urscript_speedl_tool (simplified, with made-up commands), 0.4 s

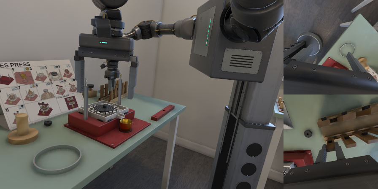R -167 315 1201, 0 100 0, 36 0 93, 26. L -74 117 430, 0 100 0, -99 0 15, 110. Base. Camera 1174, 2 27 96, 100 -9 0

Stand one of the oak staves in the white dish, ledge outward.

right: speedl(in_tool([-0.001, -0.004, -0.083, 0.00, 0.00, 0.20]), a=5)
right: rq_move(255)
left: speedl(in_tool([0.000, 0.000, 0.000, 0.00, 0.00, 0.00]), a=5)
left: rq_move(0)
set_base([0.000, 0.000, 0.000])
